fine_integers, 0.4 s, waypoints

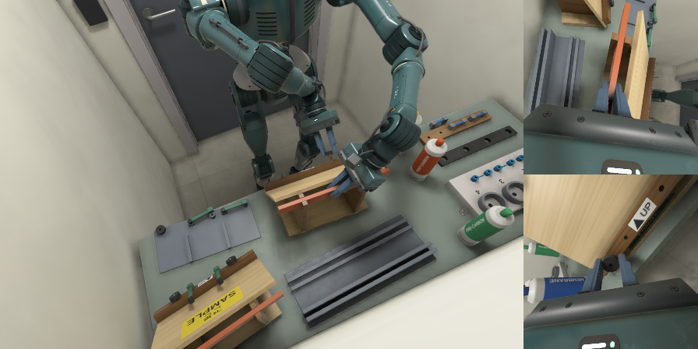R 403 11 83, 82 -5 -57, -44 -69 -57, 28. L 578 -84 194, -4 -58 -81, -100 6 1, 9. Base. Camera 839 -321 842, -51 12 -86, 38 92 -10
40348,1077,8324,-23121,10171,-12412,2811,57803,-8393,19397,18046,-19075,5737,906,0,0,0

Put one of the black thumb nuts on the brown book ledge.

41224,1087,7454,-23154,10214,-12329,0,57863,-8412,19312,18052,-19065,5731,0,-6,0,0
